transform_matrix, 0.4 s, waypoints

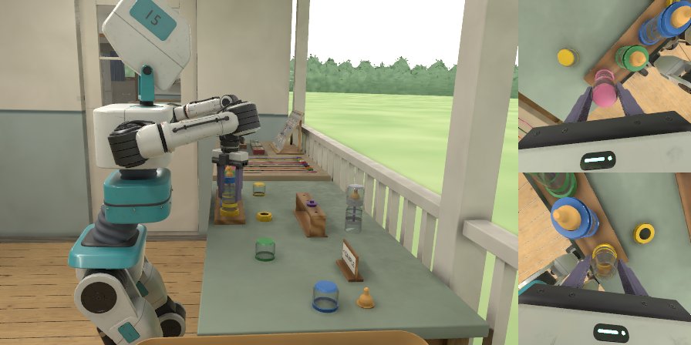R 339 110 89, 0 0 -100, 74 -67 0, 64. L 362 408 151, 0 0 -100, -66 -75 0, 57. Base. Camera 207 -1325 493, 16 96 -21, 99 -16 2
right matrix: 0.672 0.740 0.000 0.339 0.740 -0.672 0.000 0.110 0.000 0.000 -1.000 0.089; gripper: 0.064
left matrix: 0.747 -0.664 -0.002 0.362 -0.664 -0.747 0.000 0.408 -0.002 0.001 -1.000 0.151; gripper: 0.057
base: 0.000 0.000 0.000

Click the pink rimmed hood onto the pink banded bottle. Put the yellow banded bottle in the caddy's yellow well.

right matrix: 0.672 0.740 0.000 0.339 0.740 -0.672 0.001 0.110 0.001 0.000 -1.000 0.089; gripper: 0.072
left matrix: 0.748 -0.664 -0.003 0.362 -0.664 -0.748 -0.002 0.408 -0.001 0.003 -1.000 0.151; gripper: 0.074
